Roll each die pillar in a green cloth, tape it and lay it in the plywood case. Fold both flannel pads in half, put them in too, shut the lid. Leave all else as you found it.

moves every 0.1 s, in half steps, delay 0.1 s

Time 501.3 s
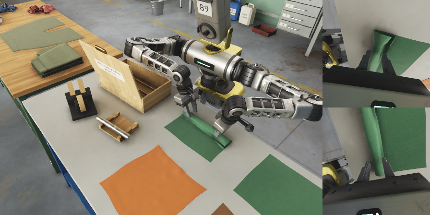C541 R537687453528595490426515435033e468630506 L564687423493595529426515435031e638642412

R527500513488500514481 L517498524487500513493
R527504513489500513500 L517502524489500513500
R520506510491500509500 L512506517493500510500
R509508504496500504500 L505508512
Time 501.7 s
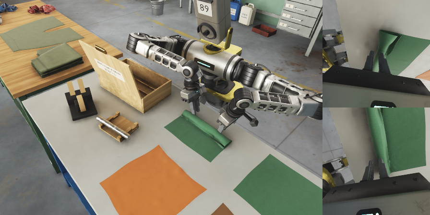C541 R542687455519596481425502434014e472624505 L567687427484597520425502434015e646644416

R504510502499500502500 L503512504499500502500
R502512501 L500512500
R500510500 L500508500
R494504495 L496504496
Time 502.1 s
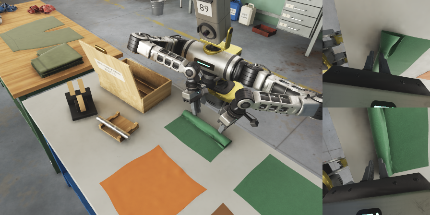C541 R543689455517597480425500434014e474623504 L567689428482596519425500434015e648646418

R487502491 L489502490
R484502488 L487502487
R486502488 L487502487
R486504488 L486502488
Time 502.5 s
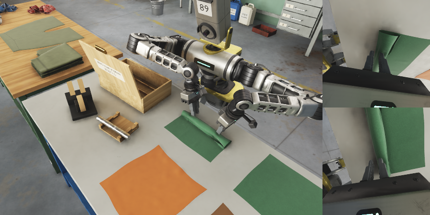C541 R541689454517596480425500434014e473624504 L565689426482596519425500434015e647645417

R484504488 L487502487
R484504488 L485502486
R484504488 L485502486e486488493
R484504488 L486502488
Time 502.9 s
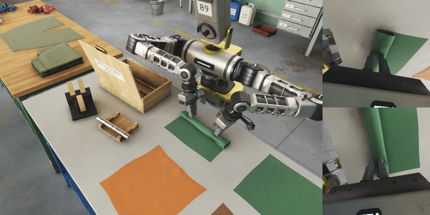C541 R538689451517596480425500434014e472625505 L562689423482596520425500434015e644644415

R484506488 L486502488
R487506487 L487504487
R487504487 L487502487
R484504488 L487502487
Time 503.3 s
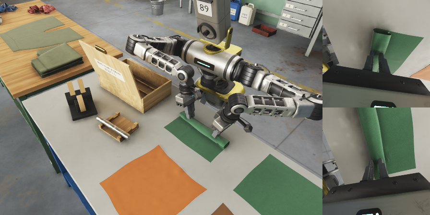C541 R535689449517597480425500434015e471626505 L559689421483597520425500434015e641643413

R482504487 L485502486
R485506486 L484502488
R484506488 L486502488
R484506488 L486502488
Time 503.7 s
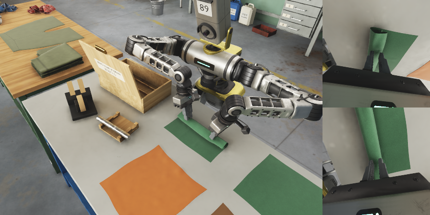C541 R532688446517596480425500434014e470627505 L556689418483597520425500434015e638642412

R484506488 L486502488
R484506488 L485502486
R486506488 L487504487
R486506488 L486504488
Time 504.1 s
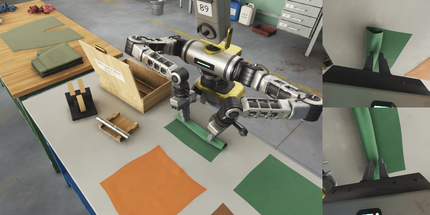C541 R529689443517596480425500434014e470628505 L553689416483597520425500434015e635641410

R486504488 L486502488
R486504488 L485502486
R484506488 L487502487
R484506488 L486504488
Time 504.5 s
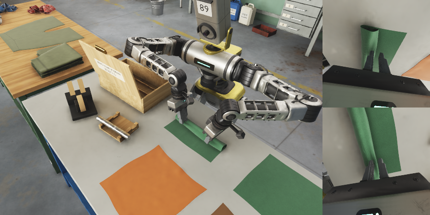C541 R527689441517597480425500434014e469629505 L551689413483597520425500434015e632641409

R486504488 L487502489
R493496492 L491496491
R497488496 L497488496
R502482501 L501482503
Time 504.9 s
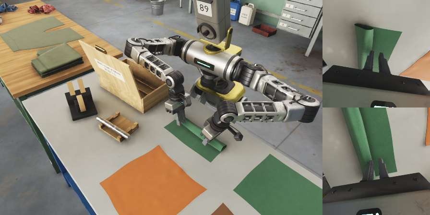C541 R524689439517597480425500434014e469631505 L548689411483597520425500434015e629641408

R504482504 L504482504
hold
hold
R500500500
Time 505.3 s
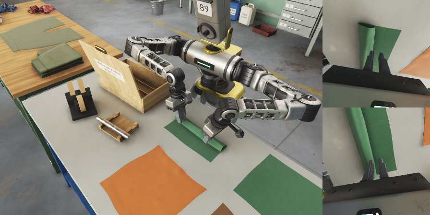C541 R524686439517597480425500434014e469629505 L549686411482597519425500434015e630640409

L502500501
R504500502 L503500504
R513500511e504488502 L513500511
R523500520 L523500520
R534500530 L534500530
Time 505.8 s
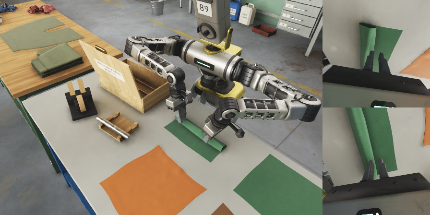C541 R525686440517597480425500434014e470628506 L550686412483597520425500434015e631640409

R538500532 L537500534
R530500526 L530500526
R517502515 L517502515501500498500
R508508506 L508506506
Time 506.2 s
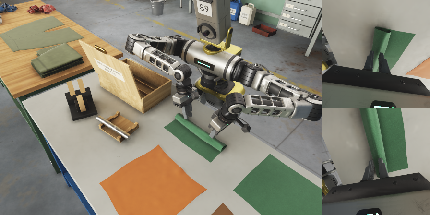C541 R532686446517597480425500434014e471626506 L557686419482597519425499434015e638642412

R504512502 L504510502
R502512501 L500512500
R498510499 L498510499
R494504495 L496506496
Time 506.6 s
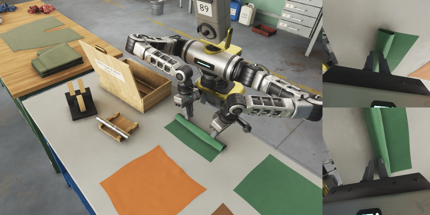C541 R534688447517597480425500434014e471626505 L558688419483597520425501434015e639643412

R489500490 L489502490
R487500489 L486500488e485488495
R486500488 L486500488
R486502488 L487500489
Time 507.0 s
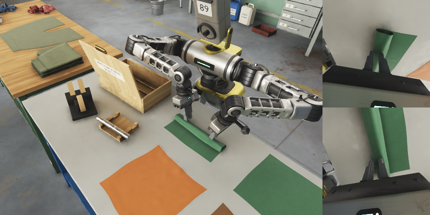C541 R532689445517597480425500434014e470627505 L556689418483597520425501434015e637642411

R486502488 L488500488
R487500489 L487500489
R487502489 L487500489
R487502487 L487500489
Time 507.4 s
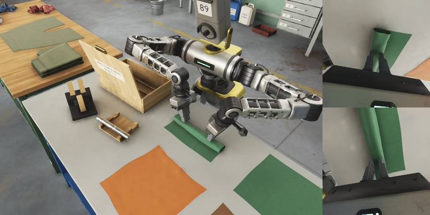C541 R529689443517597480425500434014e470628505 L553689415483597520425501434015e634641410

R486502488 L487500487
R487502489 L487502487
R487500489 L487502489
R488502488 L487502489
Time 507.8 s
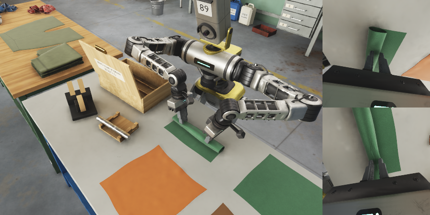C541 R526689441517597480425500434014e469629505 L550689413483597520425501434015e631640409

R487502487 L486502488
R487502487 L486500488
R487502489 L487500489
R487502489 L487500489
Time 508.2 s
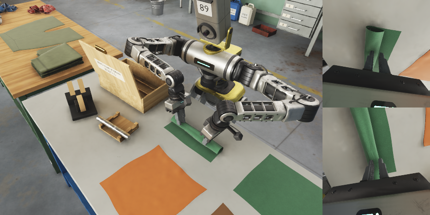C541 R523688438517597480425500434014e469630505 L547689410483597520425501434015e628640408

R487502489 L488498488
R488502488 L487500487
R487502489 L486500488
R487502489 L487500489
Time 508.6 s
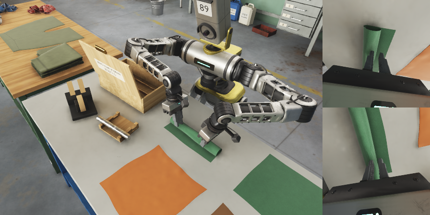C541 R521688436517597480425500434014e469631505 L545689408483597520425501434015e625640407

R487502489 L487498489
R488502488 L487500489
R487500487500500500500 L487502487
R488500488 L487502487
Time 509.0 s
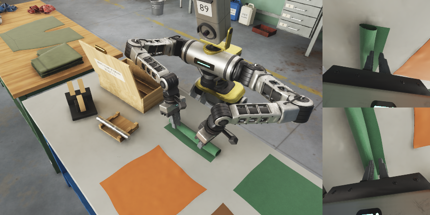C541 R518689433517597480425500434014e469632504 L542689406483597520425501434015e622639407

R488502488 L487502489
R487504489 L487502489
R487504489 L487502489
R492496494 L492496494
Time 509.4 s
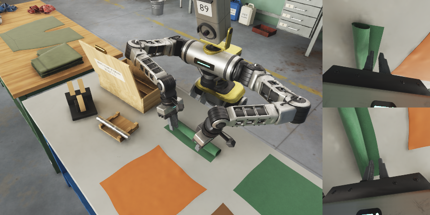C541 R515689431517597481425500434014e470633503 L539689403483597520425501434015e619639406

R497488496 L497488496
R502482501 L502482501
R504484504 L504484504
R504488504 L504490504
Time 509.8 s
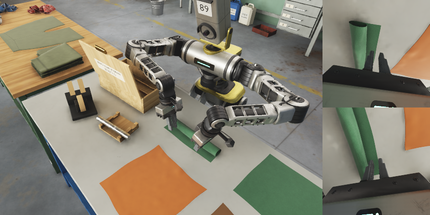C541 R514687430517597481425500434014e470632503 L538687402483597520425500434015e618639406

hold
hold
hold
R511502510 L513502509
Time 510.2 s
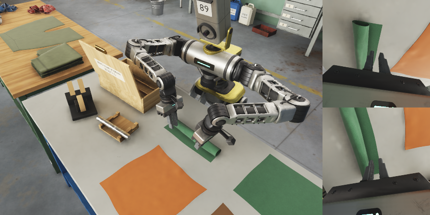C541 R515686430517597480425500434014e470631504 L539686403483597520425500434015e619638406

R525502521 L525502521e528494507
R538500532 L538500532e544500511
R541500538 L543500539e546506511
R538502537 L540502536500500500500e541508511
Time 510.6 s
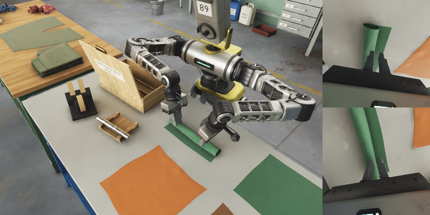C541 R521686435517597480425500434014e470630504 L545686408483597520425500434015e624638407

R531502528 L531502527e535506511
R521504517 L521504517
R511506510 L511506510500500500500
R504510504 L503510504
